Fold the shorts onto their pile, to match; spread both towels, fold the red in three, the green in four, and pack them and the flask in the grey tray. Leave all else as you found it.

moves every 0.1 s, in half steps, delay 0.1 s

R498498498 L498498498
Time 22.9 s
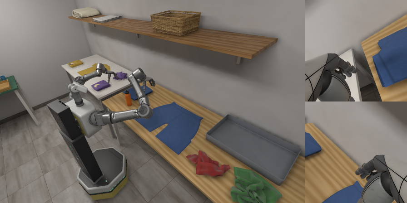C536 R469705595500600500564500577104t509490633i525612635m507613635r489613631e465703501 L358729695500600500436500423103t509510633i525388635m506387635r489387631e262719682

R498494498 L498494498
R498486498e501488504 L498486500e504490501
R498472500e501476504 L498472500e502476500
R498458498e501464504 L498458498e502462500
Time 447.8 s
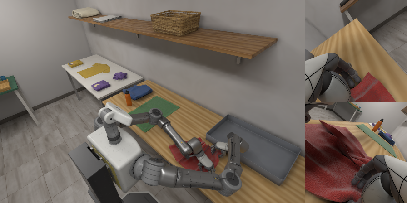C536 R596777449491599508427488567034t515528633i525578636m506579635r489579631e573714361 L564778414499600501427498568040t514476634i525419636m506421635r489421632e483705488

R495508503502500502500t501516496i499489497m500495498 L493508505t502476493i498516496m500506498
R493508505503500505500t502526492i499484496m500492498r500497500 L491506505t503469490i498519495m500509498
R491506505t502525492i499486496m500492498r500497500 L491504503t502476491i499514496m500508498r500503500
Rt501516494i499489497m500493499r500496500 L491502503t500486495i499509498m500507499r500504500
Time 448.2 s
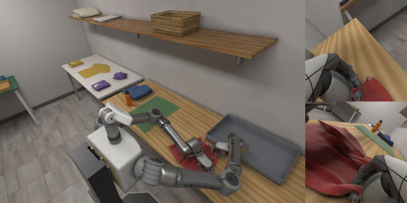C536 R595778450489599509427486567007t518546628i524566633m506573633r489574631e573715361 L563778415499600501427498568007t518454628i524433633m506428633r489426632e482706489

R494500501502500500500t499510497m500494499r500496500 L491502503t499490497i499510498m500506500r500504500
R493500503t500511496i499490497m500494499r500496500 L491502503t500488495i499511497m500506499r500504500
R491502503502500502500t500510497r500496500 L491502505498500498500t500488496i499512497m500506499r500504500
R493502503502500502500t500513495i499488497m500494499 Lt500486494i499513496m500506498r500504500
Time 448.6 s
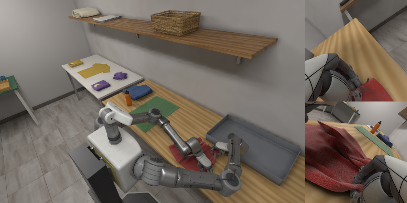C536 R595778450489599510427485567003t519548629i524566633m506568633r489569631e573715361 L562778416499600501427498568004t519453629i524433633m506431634r489431632e482706491

R493502503502500502500t500512495r499497500 L493504505498500498500t500487495r500503500
R493502503502500502500t500515494i499486496m500493499 L491504505t501485493i499515495m500507498r500503500
R493502503502500502500t501516493i499486495m500493498r500497500 L491504507498500498500t501484493
R493502503502500502500t501516493 Lt501484493m500508498
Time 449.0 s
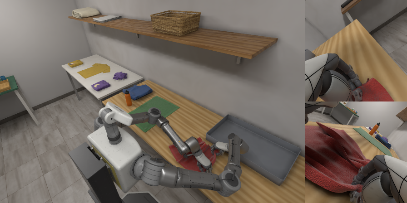C536 R594778451486598512428482567002t518548630i524565634m506567634r488565631e572716361 L561778416501600499427501568003t519452629i524433634m507432634r489434632e480707492

Rt500514494i498487496r500497500 L493504503t501484493i499515495r500502499
R496504501t500512495i498488496m500495498 L495504503500500500500t500485494r500503499
Rt500510496i499489497m500495499 Lt500487495i499514496
Rt501517493i498486495m499493498 L496504501t501483493i498516495m499508497
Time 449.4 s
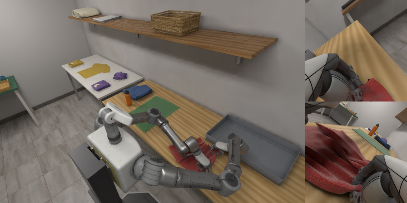C536 R593778451485598513428481566002t518547630i524564634m507566634r488563632e572716362 L561778417502600498427502568002t519452630i525433634m507433635r489435632e479708494

Rt501519491i498485494 Lt501482492i498517494m499509497r500503500
Rt501520491i498484494m499492497r500499500 Lt501481491i498518494
Rt501520491m500492497 Lt501481491m500509497
Rt501520491 Lt501481490m500509496r500503499
Rt502520491r500499500 Lt502480490i498518493m500510496
Rt502520491 Lt502480490r500503499
Rt502520490m500491497 Lt502480490i497518493
Rt502520490i498483493 Lt502479490
Rt502520490 Lt502479490
Rt502521490r500499500 Lt502479490i498519493r500503500
Rt502521490 Lt502479490
Rt502521490 Lt502479490
